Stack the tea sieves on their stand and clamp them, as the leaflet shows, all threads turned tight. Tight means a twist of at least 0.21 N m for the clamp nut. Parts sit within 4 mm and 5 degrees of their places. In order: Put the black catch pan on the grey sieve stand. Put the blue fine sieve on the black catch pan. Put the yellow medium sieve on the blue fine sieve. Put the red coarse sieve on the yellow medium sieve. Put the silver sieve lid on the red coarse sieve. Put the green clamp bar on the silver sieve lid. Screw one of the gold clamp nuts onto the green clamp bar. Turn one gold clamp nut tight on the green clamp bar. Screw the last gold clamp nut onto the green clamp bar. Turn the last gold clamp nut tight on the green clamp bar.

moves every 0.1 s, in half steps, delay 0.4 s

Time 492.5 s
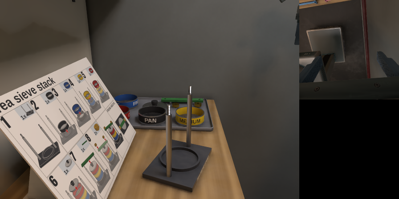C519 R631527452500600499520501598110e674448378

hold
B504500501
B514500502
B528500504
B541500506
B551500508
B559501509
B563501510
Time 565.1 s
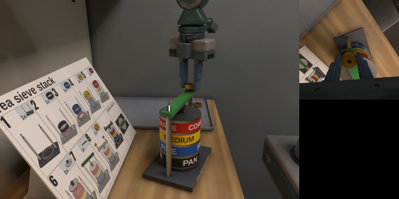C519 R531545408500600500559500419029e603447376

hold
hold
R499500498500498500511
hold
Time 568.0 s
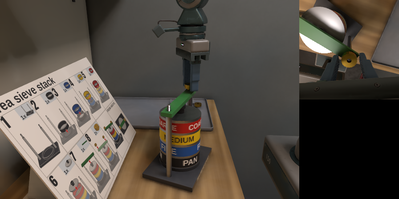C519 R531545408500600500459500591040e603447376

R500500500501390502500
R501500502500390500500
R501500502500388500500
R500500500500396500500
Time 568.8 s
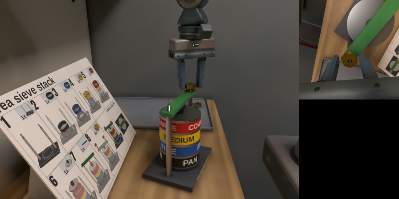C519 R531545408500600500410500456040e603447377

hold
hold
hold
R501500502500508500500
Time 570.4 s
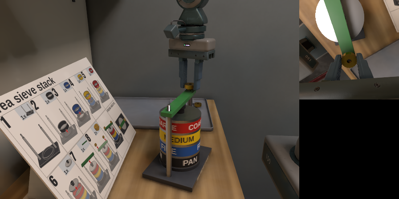C519 R531545408499600500434500575029e603447376

R503500501499612498500
R503500501499612498500
R503500501499612498500
R503500501499612498500
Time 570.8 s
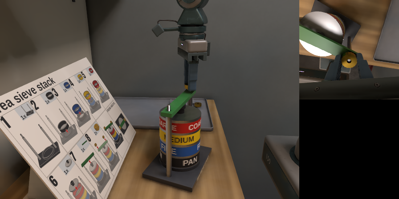C519 R531545408499600500509500600029e603447376

R503500501500612500500
R502500499500614500500
R502500499500614500500
R502500499498612501500
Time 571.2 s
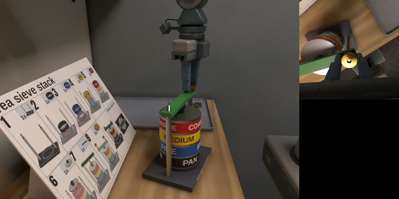C519 R531545408500600500578500563029e603447377

R502500499498610501500
R502500499500610500500
R502500499500612500500
R502500499500612500500
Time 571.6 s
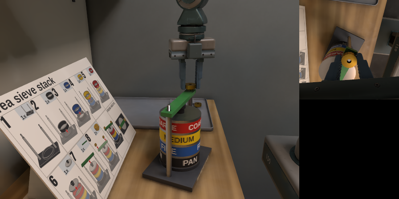C519 R531545408500600500599500486029e603447376

R502500499500610500500
R502500499500604500500
R502500499500566500500
R500500500500526500500
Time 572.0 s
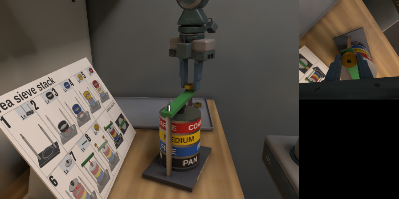C519 R531545408500600500559500419029e603447376

hold
hold
R500500500500500500511
hold
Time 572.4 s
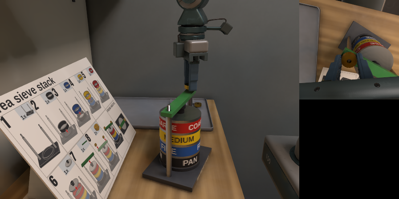C519 R531545408500600500513500401029e603447376

hold
hold
R500500500500492500500
R500500500500454500500
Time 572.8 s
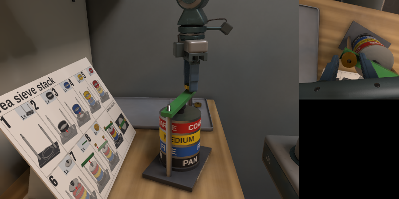C519 R531545408500600500513500401040e603447376

R500500500500414500500
R500500500500394500500
R500498500500390500500
R500498500500388500500
R500500500500388500500
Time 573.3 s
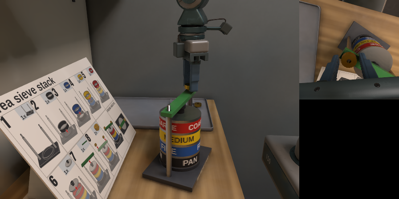C519 R531545408500600500534500406040e603447376

R500500500500390500500
R500500500500390500500
R500500500500390500500
R500500500500388500500
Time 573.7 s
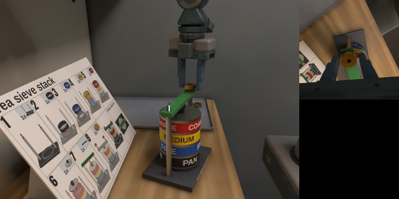C519 R531545408500600500591500459040e603447376

R500500500500388500500
R500500500500390500500
R501500502500390500500
R501500502500390500500
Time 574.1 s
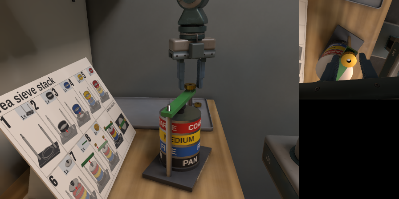C519 R531545408500600500593500537040e603447376

R500498500500388500500
R500498500500388500500
R500500500501390502500
R500500500501390502500
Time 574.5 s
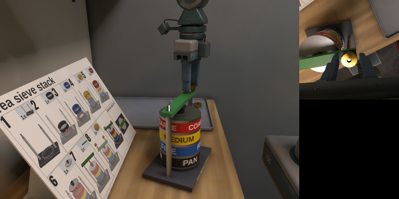C519 R531545408500600500538500593040e603447377

R500500500502388499500
R500500500502388499500
R500500500500390500500
R500498500500390500500
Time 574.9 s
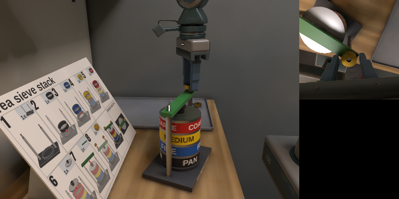C519 R531545408500600500460500591040e603447377

R500500500500390500500
R500500500500388500500
R500500500500388500500
R500498500500396500500
